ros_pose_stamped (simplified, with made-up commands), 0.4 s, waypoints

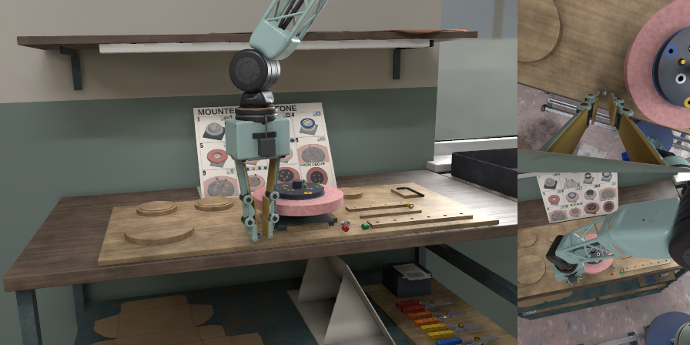R 472 632 39, 0 0 -100, 16 -99 0, 22. Base. Camera -508 852 381, 95 -21 -21, -23 -97 -3
pose: {position: {x: 0.4716, y: 0.6322, z: 0.0390}, orientation: {x: 0.997, y: 0.079, z: 0.001, w: 0.002}}
gripper: {position: 0.0219}
base: {forward: 0.0000, left: 0.0000, turn_left: 0.000}

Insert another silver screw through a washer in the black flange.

pose: {position: {x: 0.4715, y: 0.6322, z: 0.0385}, orientation: {x: 0.997, y: 0.079, z: -0.003, w: 0.002}}
gripper: {position: 0.0000}
base: {forward: -0.0001, left: 0.0000, turn_left: 0.000}
